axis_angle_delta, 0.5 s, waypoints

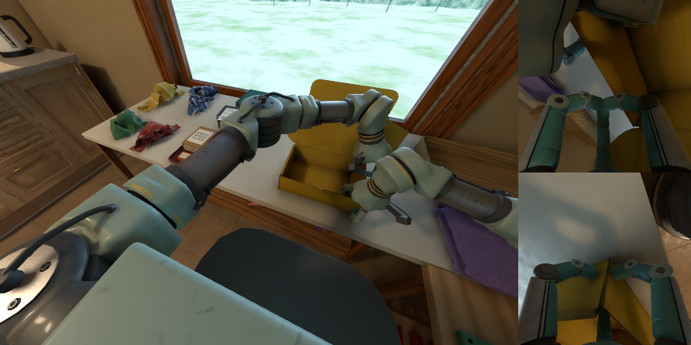R 480 -144 26, 21 1 -98, -46 89 -9, 24, tips 0 -20 131, 15 9 132, -20 10 133. L 575 -169 88, 2 -43 -90, -3 90 -43, 0, tips 0 4 131, 6 -6 131, -6 -6 132. Base. Head 23 49. Camera 94 31 521, 61 26 -75, 39 -92 0

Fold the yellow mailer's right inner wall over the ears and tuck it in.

right position: -0.5 -0.6 -0.1; rotation: -0.37 0.88 -0.31 0.3; gripper: 0.0; thumb: 0.0 1.1 -0.6; index: -0.5 -0.3 -0.2; middle: 1.1 -0.9 -0.6
left position: 0.1 0.1 -2.2; rotation: -0.51 0.69 -0.51 0.3; gripper: 0.0; thumb: 0.0 -0.4 -0.4; index: -1.0 0.6 -0.8; middle: 1.0 0.5 -0.8
base: 0.0 0.0 0.0
head: -0.1 0.0
